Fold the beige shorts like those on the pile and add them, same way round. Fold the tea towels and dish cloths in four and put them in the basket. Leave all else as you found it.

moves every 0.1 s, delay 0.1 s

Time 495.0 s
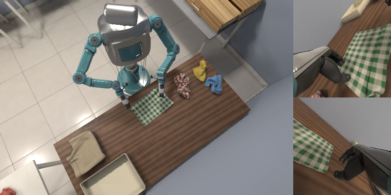C573 R456846338512598482540479411037t515521624i521572625m504572625e370784376 L530847363501600495488506599041t515481624i521426626m504425625e559811457

B517529457
B511519472
B504509487
B501507489
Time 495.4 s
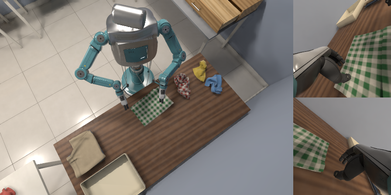C573 R454847336510598481529479407037t515521624i521572625m504572625e373784385 L531847353500600495499505600041t515481624i521426626m504425625e571811440

B501516478
B504530461
B506542447
B508550437
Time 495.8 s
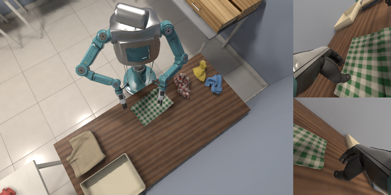C573 R451847339508598480521479405037t515521624i521572625m504572625e374784393 L529847349500600494508506600041t515481624i521426626m504425625e576811434

B509553432
B509551433
B508547439
B506539449
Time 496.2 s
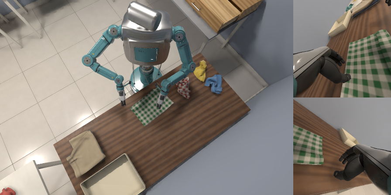C573 R449846346504598479502479402037t515521624i521572625m504572625e384784413 L527847340498600495527506596041t515481624i521426626m504425625e590811414

B504528463
B502516479
R498501500501501500500
hold
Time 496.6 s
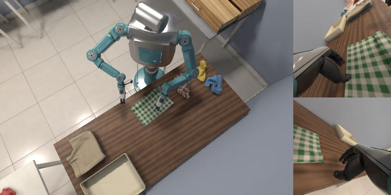C573 R448847349502598479492479403037t515521624i521572625m504572625e392784425 L526847336498600495537506593041t515481624i521426626m504425625e596811401

R499500500500500500500
R500500500
hold
hold
